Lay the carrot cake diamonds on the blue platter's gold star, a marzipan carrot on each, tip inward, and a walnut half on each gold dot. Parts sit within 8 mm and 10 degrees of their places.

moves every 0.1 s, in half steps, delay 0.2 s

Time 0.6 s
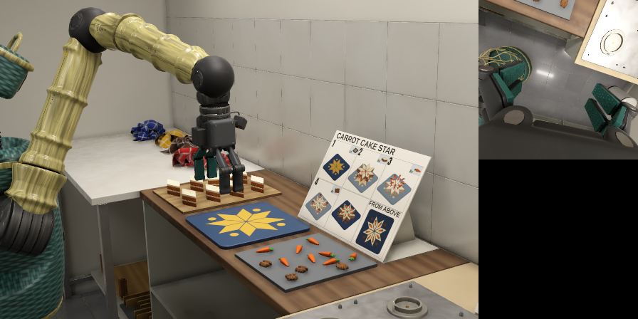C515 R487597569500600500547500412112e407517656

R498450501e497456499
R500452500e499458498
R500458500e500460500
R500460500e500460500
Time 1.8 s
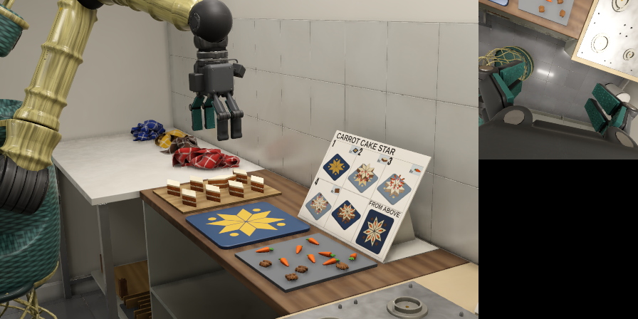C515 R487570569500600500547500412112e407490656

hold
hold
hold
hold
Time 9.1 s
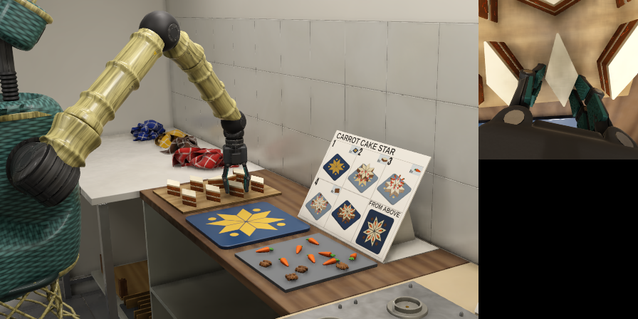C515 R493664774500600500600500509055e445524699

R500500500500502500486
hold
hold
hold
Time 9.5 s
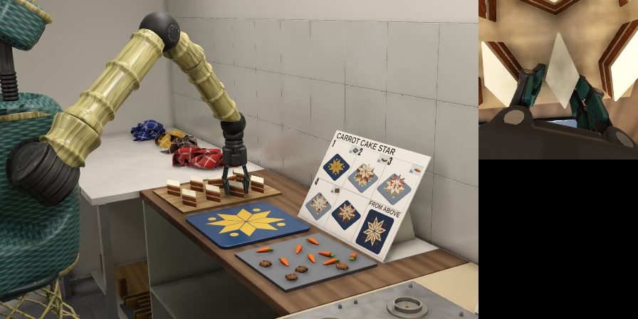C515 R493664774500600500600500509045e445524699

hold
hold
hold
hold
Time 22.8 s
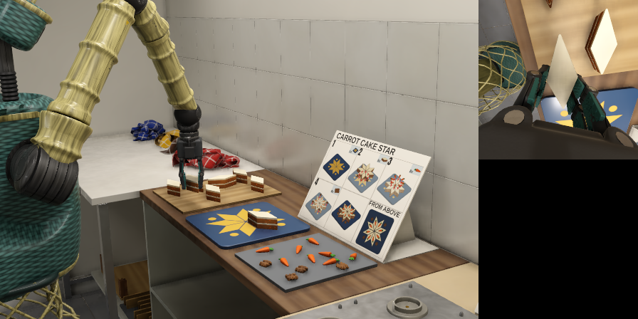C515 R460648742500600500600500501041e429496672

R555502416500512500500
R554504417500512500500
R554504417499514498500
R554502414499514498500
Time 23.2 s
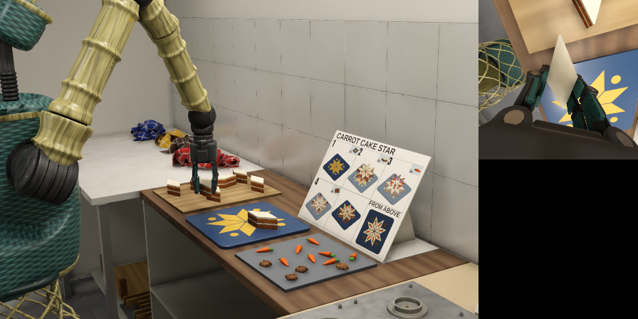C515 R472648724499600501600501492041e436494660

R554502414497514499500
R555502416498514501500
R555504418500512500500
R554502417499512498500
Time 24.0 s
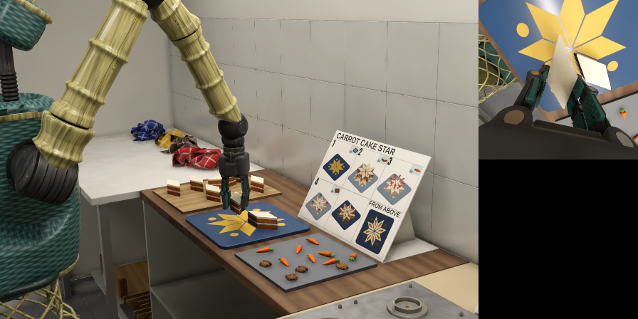C515 R496650688499600501596501472041e446494639

R511498487
hold
hold
R498500501
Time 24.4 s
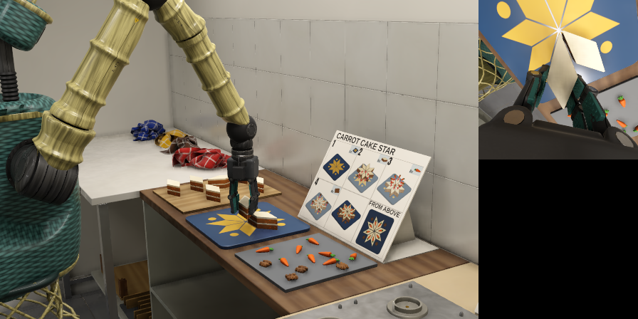C515 R500650682499600500595500469041e447494637

hold
hold
R498518501502502499500
R499536503
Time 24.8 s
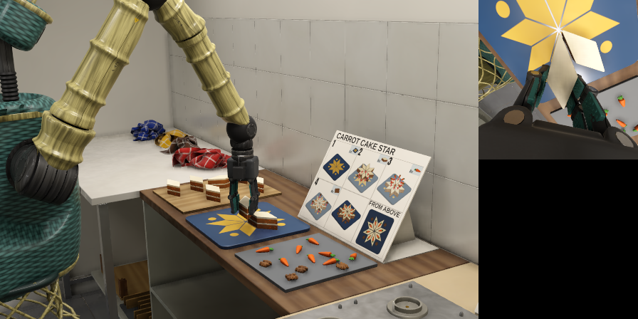C515 R500650682500600500595500469041e447494637

R501548506
R502548508
R501536506
R499522503500500500511
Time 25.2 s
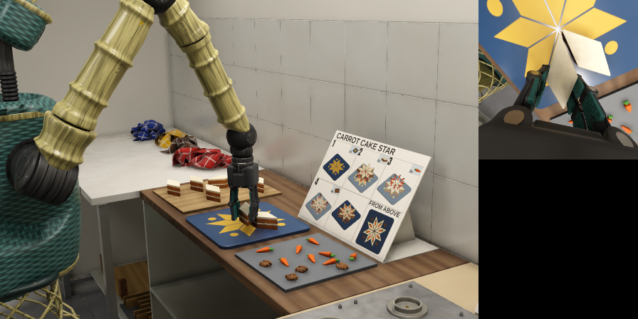C515 R500658683500600500595500468041e453499642

R498510501
hold
hold
hold
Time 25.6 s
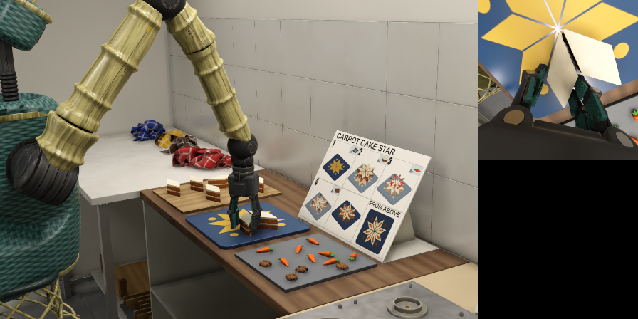C515 R500663684500600500595500468053e455501644

hold
R499472498
R500446500
R501438522500496500500
R505446553500494500506
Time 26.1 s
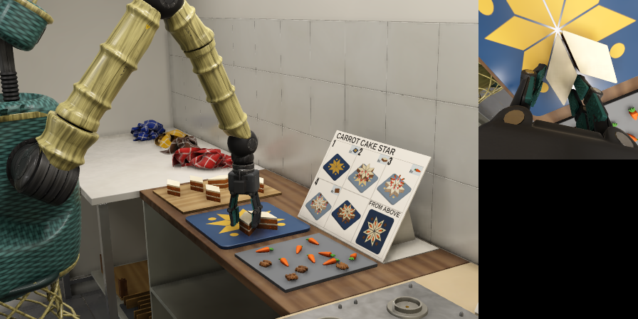C515 R500657684500600500595500468053e451497641

R511464584500492500500
R513480600500492500500
R515492607500492500500
R513498608500492500500
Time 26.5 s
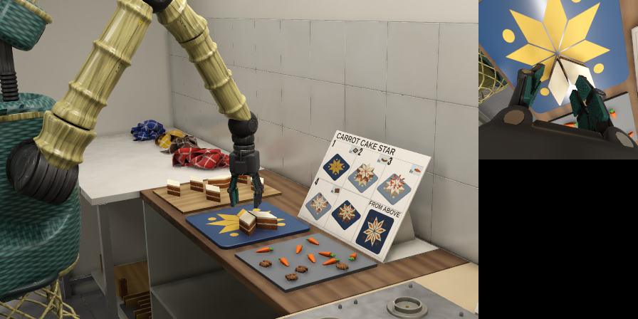C515 R502648700500600500596500474059e449497647

R513502608500492500500
R513504608502492499500
R513504608502492499500
R513504608502492499500
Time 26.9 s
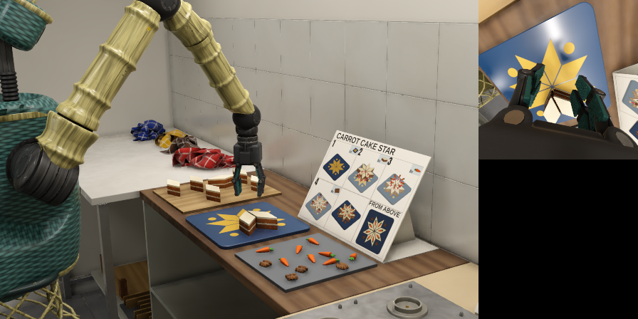C515 R505649723500600500598500479059e451503661

R513504608502492499500
R513504608502492499500
R514504605500492500500
R514504605500492500500
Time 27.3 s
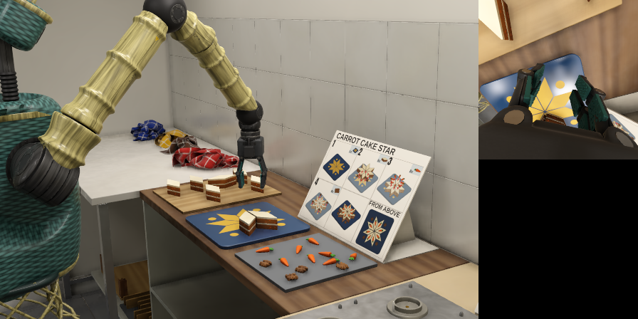C515 R507650747500600500599500486059e453512675

R513504608502492499500
R512504606502492499500
R511502597502492499500
R512504585502492499500
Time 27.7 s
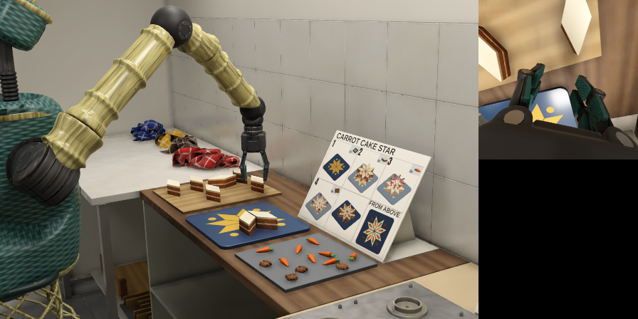C515 R510650770500600499600500492059e455524688

R509502564
R506502543502496499500
R502498520502498499500
hold
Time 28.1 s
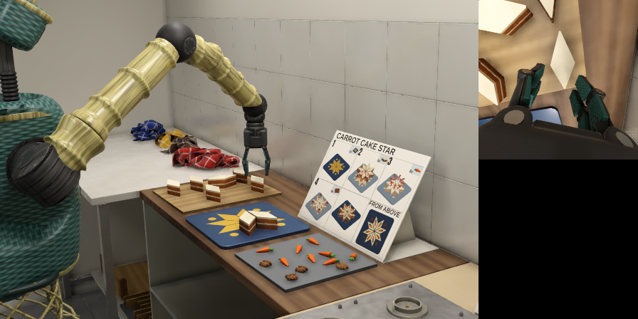C515 R512651785500600499600500496059e456533697

hold
hold
R500520500500500500497
R499540498
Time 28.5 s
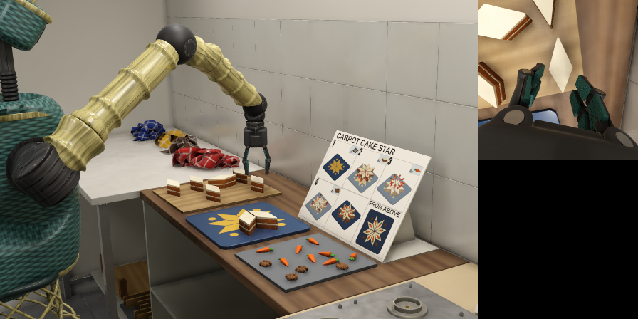C515 R512651786500600500600500496059e456533697

R499550498
R500548500
R498538501
R500524500
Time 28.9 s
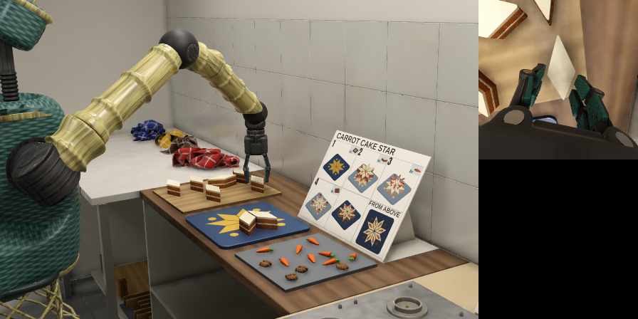C515 R512660786500600500600500496056e458538700

R499510498
hold
R500500500
R500500500500500500486
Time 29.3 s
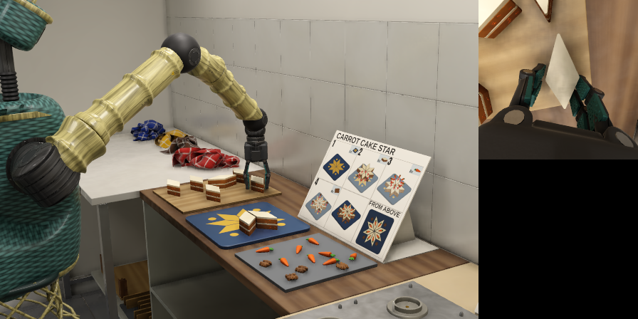C515 R511664786500600500600500496056e459539700

hold
hold
hold
hold
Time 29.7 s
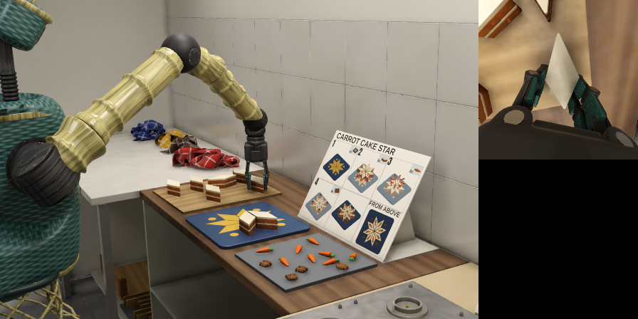C515 R511664786500600500600500496044e459539700

hold
hold
hold
hold
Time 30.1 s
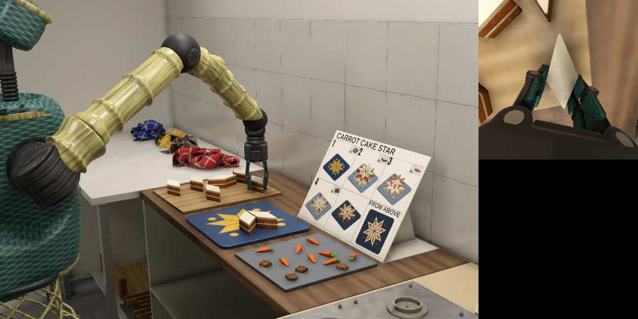C515 R512664786500600500600500496042e459539700

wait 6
R500488500
R500476500
R500462500
R498452497500502500500
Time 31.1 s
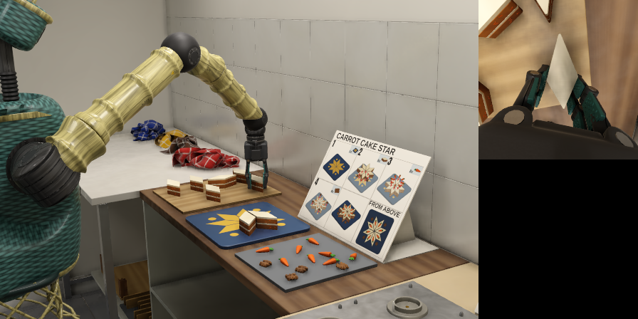C515 R512662786500600500600500496042e458538700

R493444476500512500500
R484444452500522500500
R476458426500528500500
R473478407500530500500
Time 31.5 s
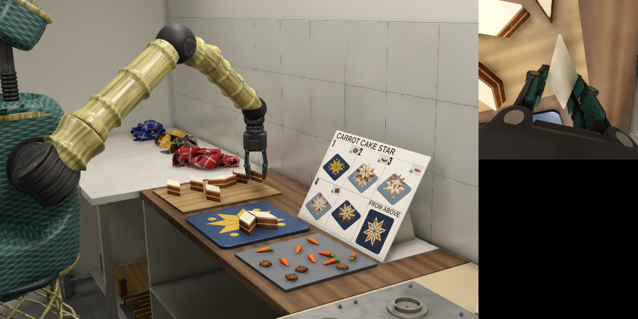C515 R510651781500600500599500487042e454528695

R472494398500532500500
R469500398501532502500
R469502400498530501500
R469502400498530501500
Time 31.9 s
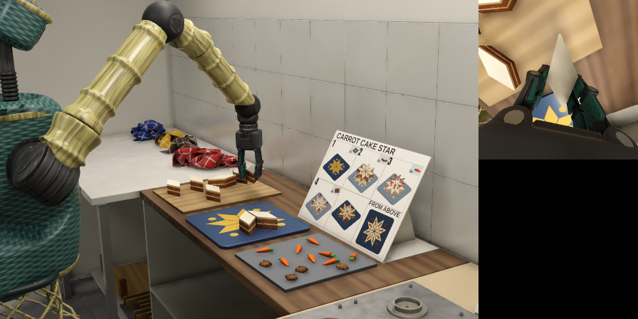C515 R504648759500600501593500464042e448514684

R470504399498532501500
R469504398498532501500
R469502398498530501500
R469502400499530503500
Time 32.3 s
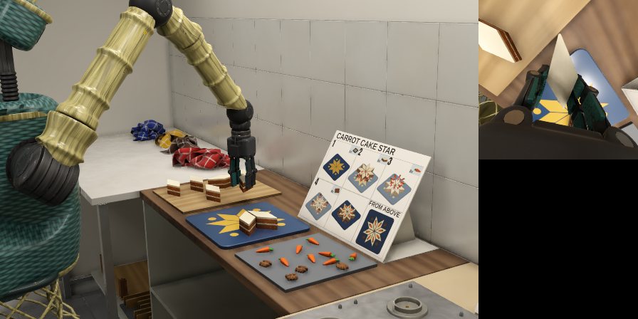C515 R498649737500600500582500443042e441504676

R470502399498530501500
R470502399500532500500
R469502400500532500500
R469502400498530501500
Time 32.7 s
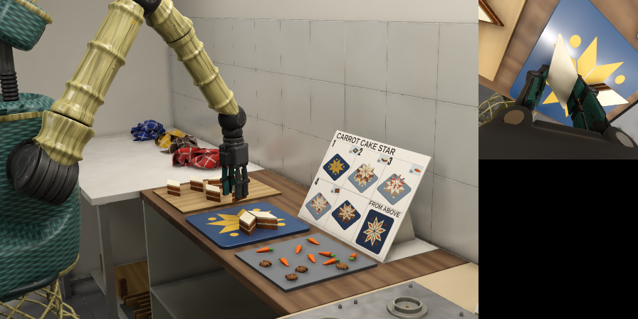C515 R491650715500600501567501426042e436496666

R473502407498528501500
R475502420498524501500
R483502441498518501500
R490500462498512501500
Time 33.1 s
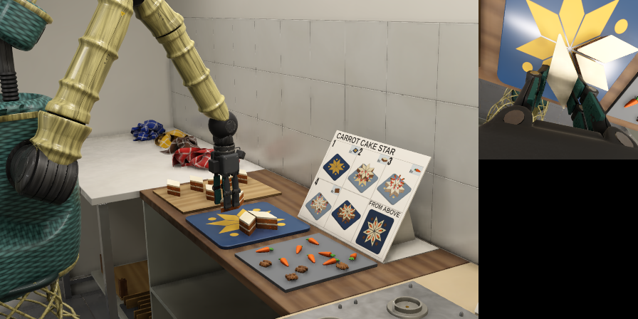C515 R485650695500600501550501413042e431491658

R495500482
hold
hold
hold
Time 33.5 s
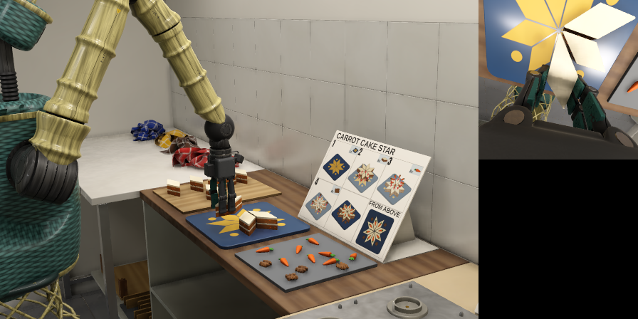C515 R484650689500600500545501411042e430490656

R501518502
R501536502
R504548502
R506548503
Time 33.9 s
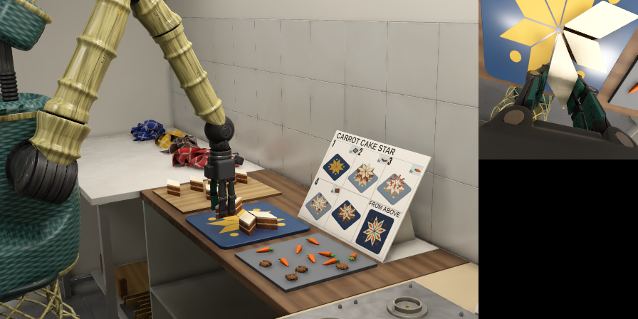C515 R484654689499600500545500411042e433492659

R506536503
R504522502499502498510
R501510502
hold
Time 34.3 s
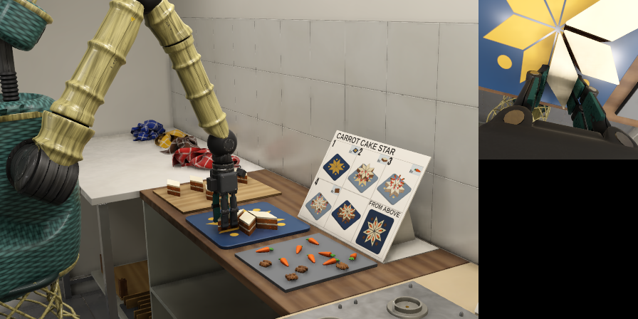C515 R486663690500600500544500410042e440497663

hold
hold
hold
hold
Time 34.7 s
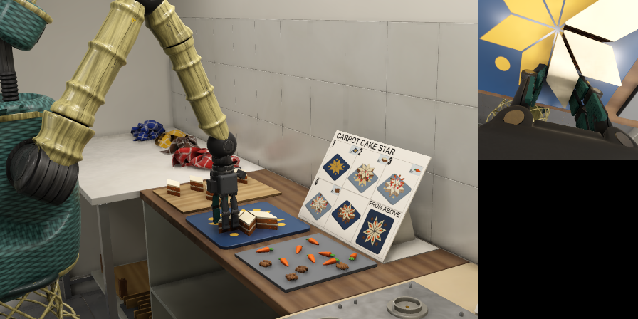C515 R485663690500600500544500410052e440497664

R497472499
R494446501500498500500
R482438522500488500500
R473446550500476500506
R467464576500472500500
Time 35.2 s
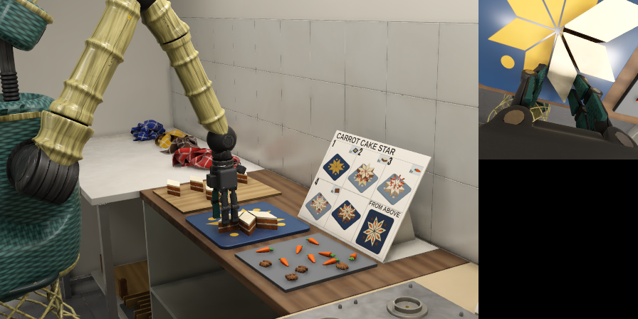C515 R485655691500600500546500411052e432492660

R463480592500470500500
R459492597501468502500e479506540
R458498600501468502500e484510541
R457502598501468502500
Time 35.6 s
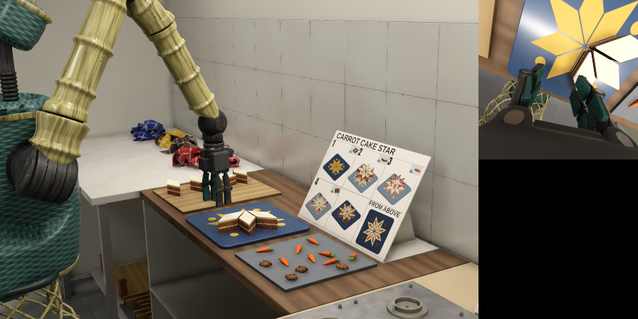C515 R477648708501600500564499423058e425491666

R456502596500468500500
R454502597502468499500
R454502597503470501500
R454502597501468502500
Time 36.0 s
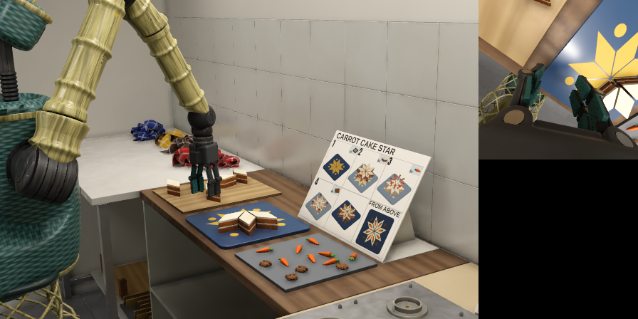C515 R467649729501600499581499441058e421494676

R454504597501468502500e508522534
R454504597503468501500e519524529
R454502597503468501500e528528525
R456502596500468500500e535532526
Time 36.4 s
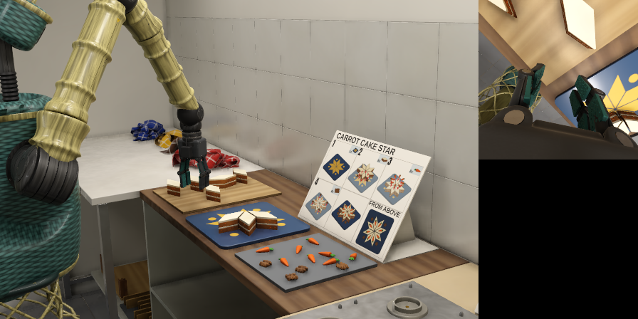C515 R457649750500600499592500462058e421499684

R456504596500470500500e544536525
R456504596503470501500e537540532
R455502595503470501500e537544532
R457502586500472500500e529542534
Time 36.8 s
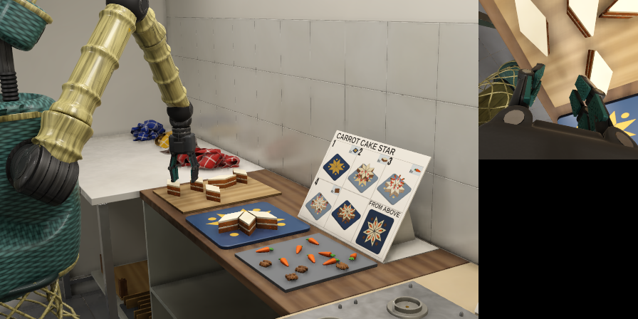C515 R447650771500600499599500485058e429507691

R465502575500474500500e526542534
R474502559503480501500e529536523
R482502538503488501500e521524513
R491500517
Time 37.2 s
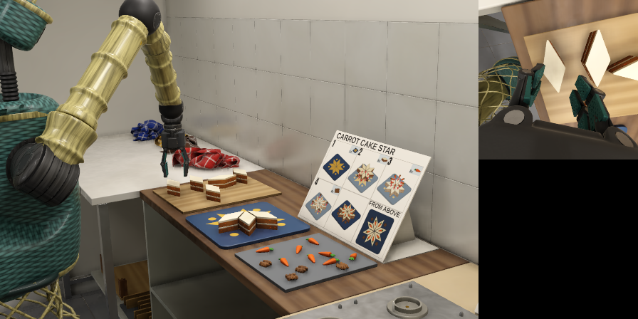C515 R438650789500600499600500506058e435516698

R496500505
hold
hold
R500520500500500500497
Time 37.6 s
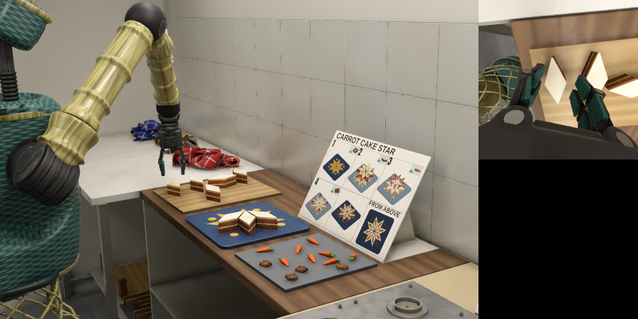C515 R436650793500600500600500509058e436517699

R498540501
R498552501e521532516
R503552501e534536511
R502542499e525528511
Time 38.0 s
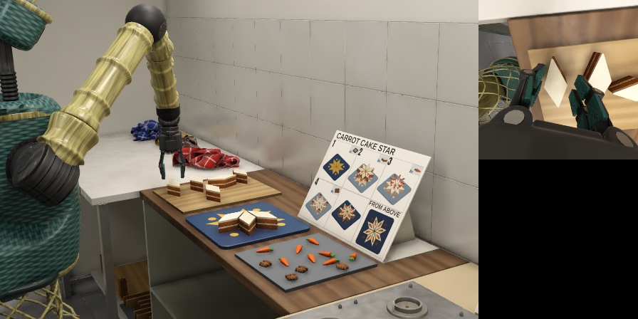C515 R436656793500600500600500509055e437521702

R500524500
R497510499
hold
R502500499
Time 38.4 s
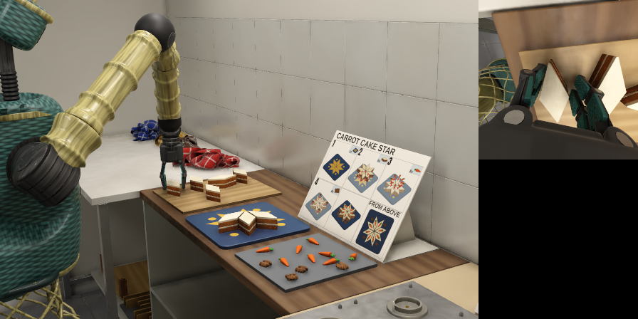C515 R436664793500600500600500509055e441525704

R500500500500500500486
hold
hold
hold
